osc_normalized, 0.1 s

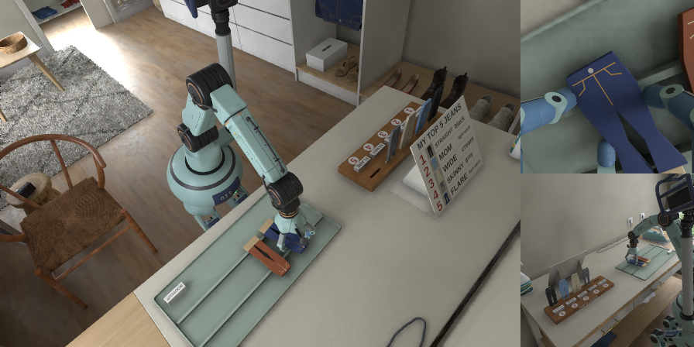R 473 -35 28, 0 2 -100, -78 -63 -1, 61, tips 0 -37 146, 36 22 147, -32 17 146. Base. Camera 928 -404 1001, -56 37 -74, 67 72 -15

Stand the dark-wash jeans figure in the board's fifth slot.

[0.000, 0.000, 0.048, 0.000, 0.000, 0.000, 0.35, 0.000, 0.000, 0.000, 0.000, 0.000, 0.000, 0.000, 0.006, 0.006, 0.000, 0.000, 0.000]
